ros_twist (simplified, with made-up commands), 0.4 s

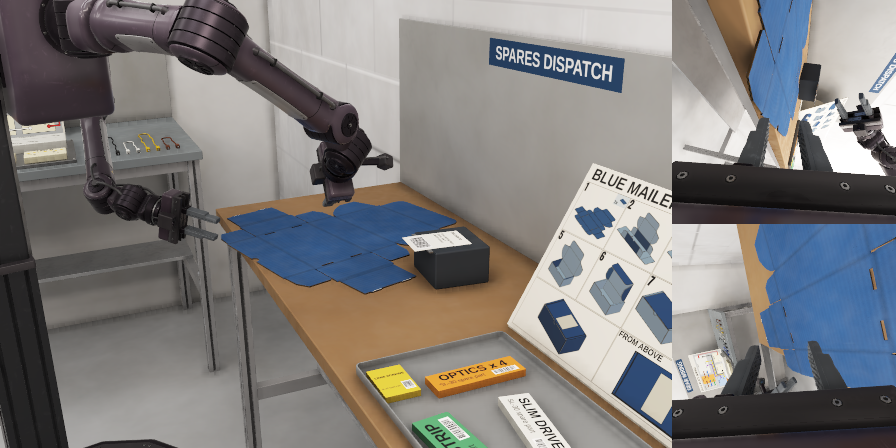R 481 -274 1008, 23 79 -57, -15 -55 -82, 50. L 323 -38 888, 63 -75 -22, 15 -16 98, 30. Base. Camera -239 -1513 1447, 48 81 -34, 85 -52 -3

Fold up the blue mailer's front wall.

right_twist: {linear: {x: 0.001, y: -0.001, z: -0.001}, angular: {x: 0.00, y: 0.00, z: 0.00}}
right_gripper: {position: 0.050}
left_twist: {linear: {x: 0.062, y: -0.080, z: -0.077}, angular: {x: -0.33, y: -0.30, z: -0.08}}
left_gripper: {position: 0.030}
cmd_vel: {linear: {x: 0.000, y: 0.000}, angular: {z: 0.000}}
